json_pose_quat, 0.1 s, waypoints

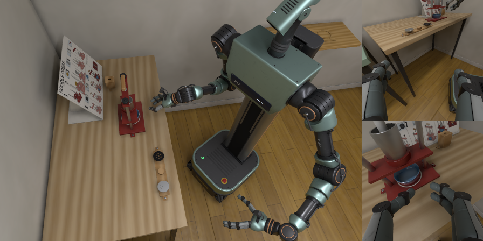R 399 -366 90, 49 -62 -61, -83 -55 -10, 30, tips 0 -24 146, 12 23 147, -12 24 147. L 445 302 34, 29 -86 -41, -96 -27 -11, 126, tips 0 75 145, 12 -74 147, -12 -74 147. Base. Camera 826 293 1152, -38 -38 -84, -76 65 5
{"right": {"position": [0.399, -0.366, 0.090], "rotation": [0.165, 0.781, -0.444, 0.407], "gripper": 0.030, "thumb": [0.000, -0.024, 0.146], "index": [0.012, 0.023, 0.147], "middle": [-0.012, 0.024, 0.147]}, "left": {"position": [0.445, 0.302, 0.034], "rotation": [0.288, 0.651, -0.531, 0.460], "gripper": 0.126, "thumb": [0.000, 0.075, 0.145], "index": [0.012, -0.074, 0.147], "middle": [-0.012, -0.074, 0.147]}, "base": [0.000, 0.000, 0.000]}

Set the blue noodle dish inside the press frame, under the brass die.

{"done": true}
